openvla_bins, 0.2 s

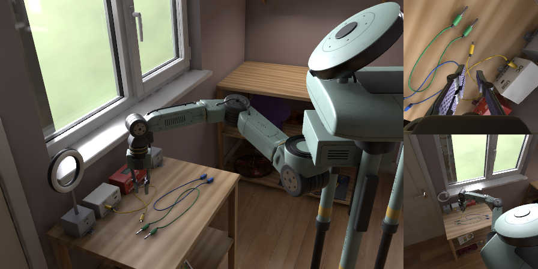R -220 193 1352, -1 91 41, -99 4 -10, 24. Base. Camera 1664, -3 -88 -47

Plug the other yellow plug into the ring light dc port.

126 141 115 118 137 125 51 128 128 128
